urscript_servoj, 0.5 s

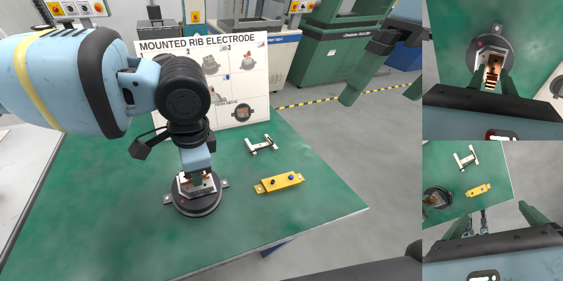R joints 154 61 -84 111 -60 115 -122, 397 -310 267, 0 0 -100, 0 -100 0, 110. L joints 139 14 -98 106 105 -81 8, 420 -6 77, 0 -1 -100, 99 14 0, 35. Torso joints 344. Base. Head -8 46. Camera 214 -12 396, 69 -10 -72, -15 -99 0
servoj([2.6899, 1.0616, -1.4619, 1.9439, -1.0526, 2.0048, -2.1251]) # right
rq_move(0) # right
servoj([2.4283, 0.2373, -1.7166, 1.8523, 1.8410, -1.4136, 0.1387]) # left
rq_move(175) # left
set_torso([0.344])
set_base([0.000, 0.000, 0.0000])
set_head([-0.1482, 0.8054])

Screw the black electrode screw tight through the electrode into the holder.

servoj([2.6445, 1.0621, -1.4566, 1.9980, -1.0712, 1.9597, -2.1669]) # right
rq_move(93) # right
servoj([2.4524, 0.2433, -1.6848, 1.8402, 1.8750, -1.4488, 0.1268]) # left
rq_move(163) # left
set_base([0.000, 0.000, 0.0004])
